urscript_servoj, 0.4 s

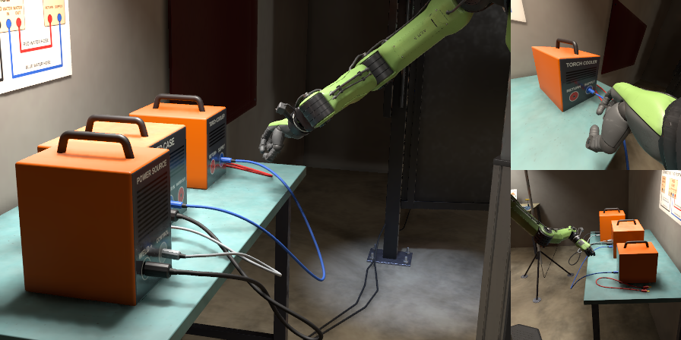R joints -10 50 90 -97 143, 317 -618 109, 24 -42 -87, -69 -71 16, 13, tips 17 27 107, 18 67 108, 6 44 75, -10 40 66. Torso joints 861. Base. Camera 1868 407 588, -80 -54 -27, -56 83 1
servoj([-0.1824, 0.8778, 1.5759, -1.6884, 2.5014])
rq_move(220)
set_thumb([0.017, 0.027, 0.107])
set_index([0.018, 0.067, 0.108])
set_middle([0.006, 0.044, 0.075])
set_ring([-0.010, 0.040, 0.066])
set_torso([0.861])
set_base([0.000, 0.000, 0.0000])

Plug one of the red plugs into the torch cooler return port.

servoj([-0.1815, 0.8790, 1.5781, -1.6830, 2.4966])
rq_move(221)
set_base([-0.007, 0.000, -0.0206])
